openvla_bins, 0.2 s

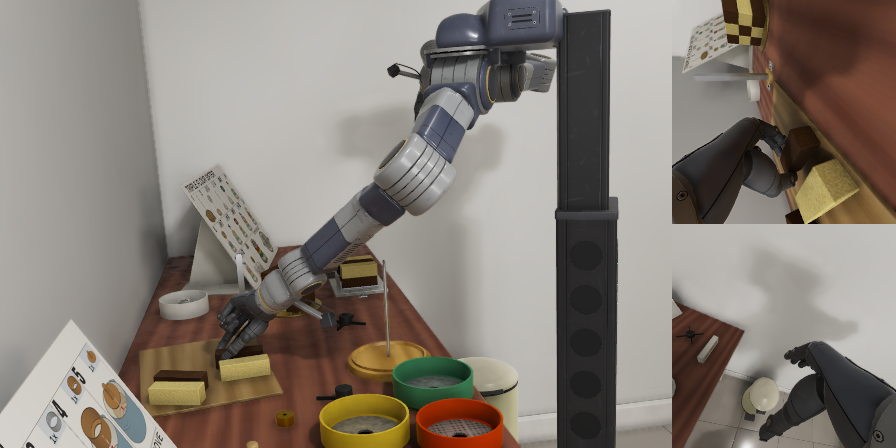R 227 -234 1918, -6 98 19, 7 -19 98, 96, tips 15 -12 123, 21 106 124, 4 106 125, -13 107 122, -28 104 102. L -203 237 1321, -64 76 -6, 21 10 -97, 28, tips 15 -26 125, 24 -68 125, 6 -68 125, -10 -40 66, -21 -39 59. Base. Camera 515, -7 -98 -20

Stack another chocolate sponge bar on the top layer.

128 128 128 128 128 128 255 128 128 128 128 128 128 128 128 128 128 128 128 128 128 128 128 128 128 128 128 128 29 128 128 128 128 129 128 128 129 128 128 128 127 128 128 127 128 128 128
